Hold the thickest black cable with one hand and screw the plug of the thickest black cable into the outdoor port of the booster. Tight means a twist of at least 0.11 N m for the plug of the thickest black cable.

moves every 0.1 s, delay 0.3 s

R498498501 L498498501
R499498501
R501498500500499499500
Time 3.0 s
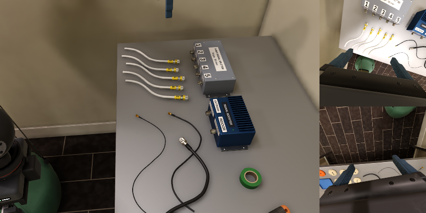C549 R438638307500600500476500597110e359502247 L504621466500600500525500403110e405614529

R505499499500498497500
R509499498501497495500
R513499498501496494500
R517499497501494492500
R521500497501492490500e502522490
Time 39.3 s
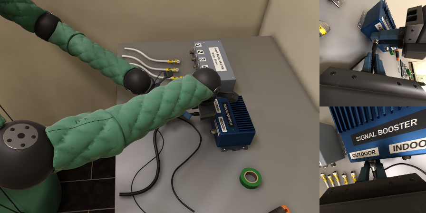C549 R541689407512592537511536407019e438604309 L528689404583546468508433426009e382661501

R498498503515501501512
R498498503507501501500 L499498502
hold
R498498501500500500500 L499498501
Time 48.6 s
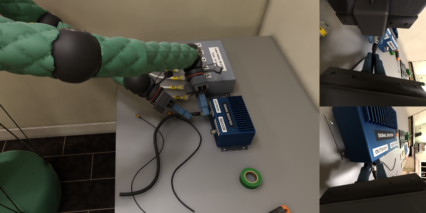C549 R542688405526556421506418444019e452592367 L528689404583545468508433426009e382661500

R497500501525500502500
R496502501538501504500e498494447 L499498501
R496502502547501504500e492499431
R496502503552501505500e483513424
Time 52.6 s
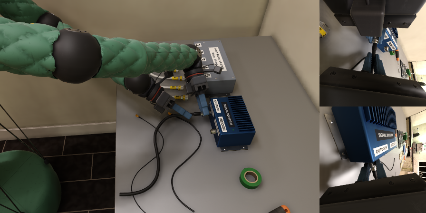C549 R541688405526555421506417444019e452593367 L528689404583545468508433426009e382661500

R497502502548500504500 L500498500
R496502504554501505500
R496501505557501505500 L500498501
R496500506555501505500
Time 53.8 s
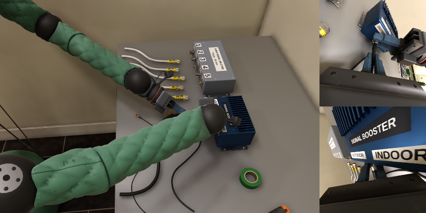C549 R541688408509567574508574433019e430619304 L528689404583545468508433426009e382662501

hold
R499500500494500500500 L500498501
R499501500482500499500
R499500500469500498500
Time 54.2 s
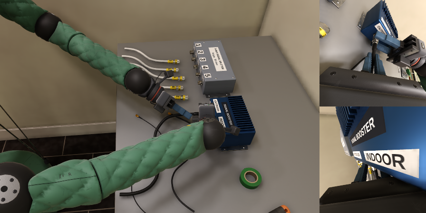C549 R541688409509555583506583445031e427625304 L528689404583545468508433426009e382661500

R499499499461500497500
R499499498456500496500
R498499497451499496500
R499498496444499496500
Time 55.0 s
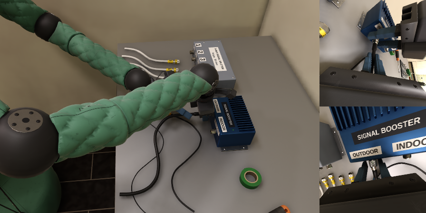C549 R541690407516598510512508401031e444595318 L528689404583545468508433426009e382661500

R496495500458501497500 L499498500
R496495501470500498500
R496497502482500500478 L500498501
hold
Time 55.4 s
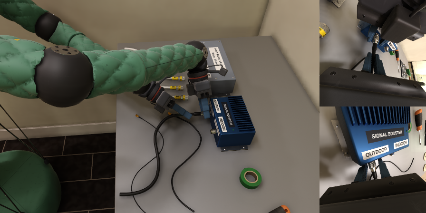C549 R542689405524577441508438422031e452591351 L528689404583545468508433426009e382661500

R497499501497500500500
R498499499
hold
hold
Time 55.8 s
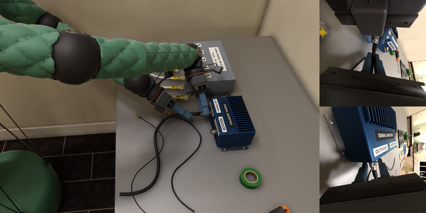C549 R541688405526556421506417444020e452594367 L528689404583545468508433426009e382661500

R498500500507500501500 L499498502
R498501501520500502500
R498502500534500503500e500493452 L500498501
R498503501544500504500
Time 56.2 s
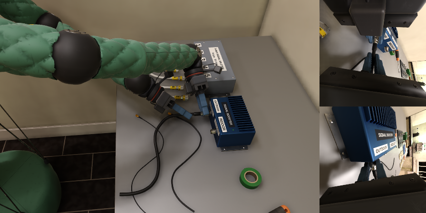C549 R541688405526555421506417444019e452594367 L528689404583545468508433426009e382661500

R497503502550501504500 L500498500
R497503503554501504500
R497502505557501505500
R497501506556501505500 L500498502
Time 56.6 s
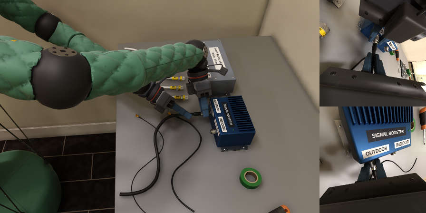C549 R541689406522589459511456411019e452589345 L528689404583545468508433426009e382661500

R497499506552501504500
R498498507547501503500
R498497506543501503500 L500497502
R498496504534501502500
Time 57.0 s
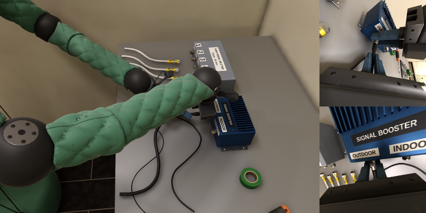C549 R541689407512593536511535407019e441601312 L528689404583545468508433426009e382662500

R499497503523501501512
R499497502512501500500
L500498502
R499498501501500500500 Le507494495
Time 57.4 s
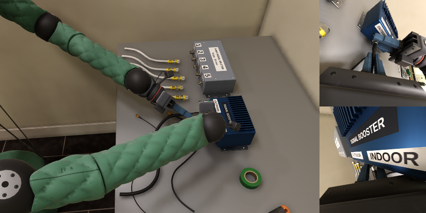C549 R541688408508561579507579439020e429621304 L528689404583545468508433426009e382662500

R499498501499500500500 L500498501
R499499500488500499500
R498499500475500498500
R499498499464500497500
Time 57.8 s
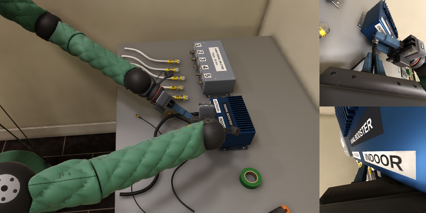C549 R541688409508555583506583445032e427626305 L528689404583545468508433426009e382661500

R498500498458500497500
R499499498454500497500
R499499497448500496500 L500498502
R500498496442500496500
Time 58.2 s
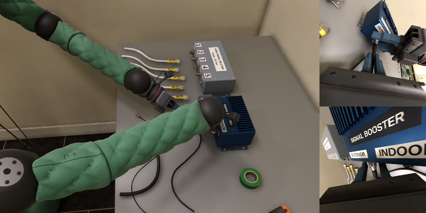C549 R541689408511581557509557418032e433614305 L528689404583545468508433426009e382661501

R500497496441500496500
R499495496442500496500
R498494497448500496500
R498494499453500496500 L500497500
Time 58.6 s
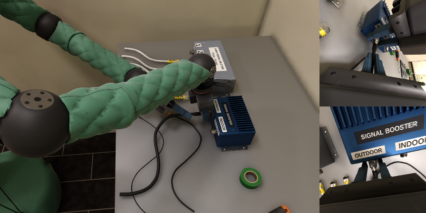C549 R541690406518598489511487401032e446594322 L528689404583545468508433426009e382661501

R498494499465500497500
R497495500476500499478
R497496500487500500500 L500498501
R496499503495500500500 L500498501
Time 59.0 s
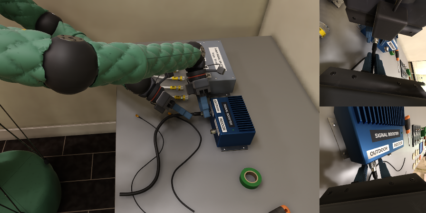C549 R542689405525567430507427432032e452590356 L528689404583545468508433426009e382661500

R497498500 L500497501
hold
hold
R497499501513500501500
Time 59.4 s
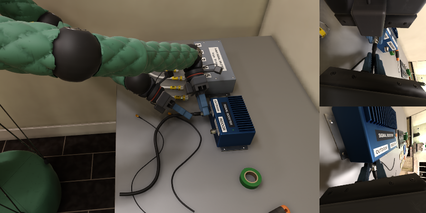C549 R542688405526556421506417444019e452592367 L528689404583545468508433426009e382661500

R497500502527500502500 L500498502
R497502501541501503500e498495441
R497502503547501504500 L500498500
R497502504554500505500
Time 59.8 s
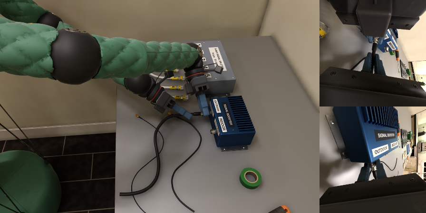C549 R542689405525565428507425435020e452591364 L528689404583545468508433426009e382661500

R496500505556500505500 L500498501
R496499506557500505500
R496496506553500504500
R497495506550500503500
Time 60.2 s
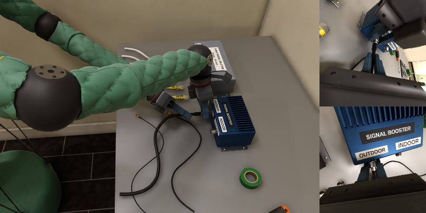C549 R541690406518597486511484402020e450590333 L528689404583545468508433426009e382661500

R497494505547501503500 L500497503
R498494504540501502500
R498495503530501501500 L500498502
R498496502518501501500
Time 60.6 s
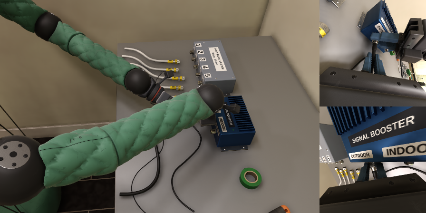C549 R541689408510582556509556417020e437607307 L528689404583545468508433426009e382661500

R498497501509500500500
hold
hold
R498497500501500500517 L500498501500499500523
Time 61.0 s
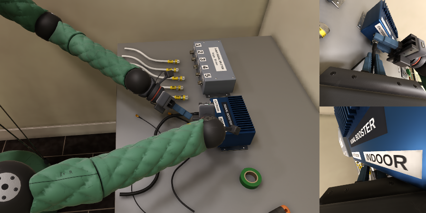C549 R541689409508556582506582443019e428624305 L528689404583545468508433426009e382661501

hold
hold
hold
L498498500
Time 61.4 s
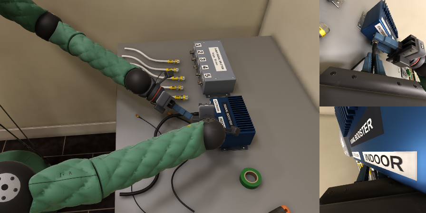C549 R541688409508555583506583445033e427625305 L528689404583545468508433426017e382661500

R499497499 L496496501
R498494496 L494494502
R497489490 L490491505
R497485483 L485487506
R496480477 L481481507e499499513
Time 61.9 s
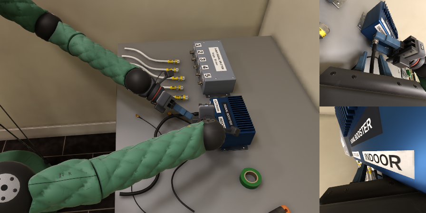C549 R541688408508555583506583445036e427625305 L528688404583545468508433426032e382661500

R495477475 L479476508
R495475471 L479473510
R495474472 L479472508
R496480478 L484478507
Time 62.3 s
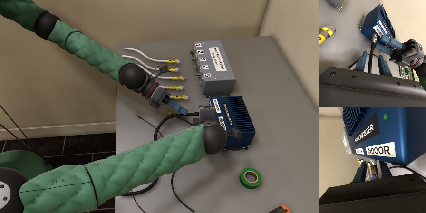C549 R540683402508555583506583445036e425623299 L523684406583545468508433426032e379662505

R497485485 L489483505
R497492493 L494491504
Le506495500
hold
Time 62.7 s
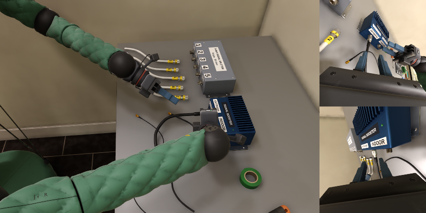C549 R539674391509555583506583445036e422618290 L515674409583545468508433426032e377663512

hold
hold
hold
L498498500
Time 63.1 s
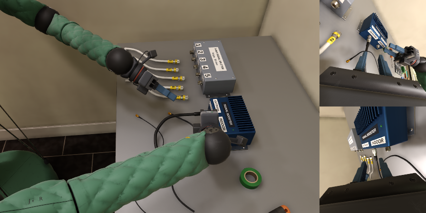C549 R539673389508555583506583445036e421617288 L514672410583545468508433426032e377662514

hold
hold
hold
hold
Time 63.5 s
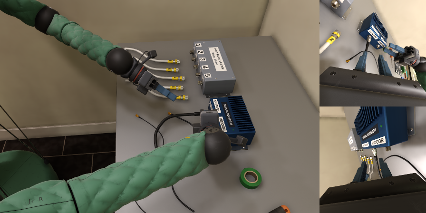C549 R539673389508555583506583445036e421617288 L514672410583545468508433426032e377662514

hold
hold
hold
hold
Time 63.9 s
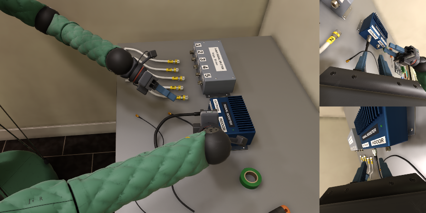C549 R539673389508555583506583445036e421617288 L514672410583545468508433426032e377662514

done
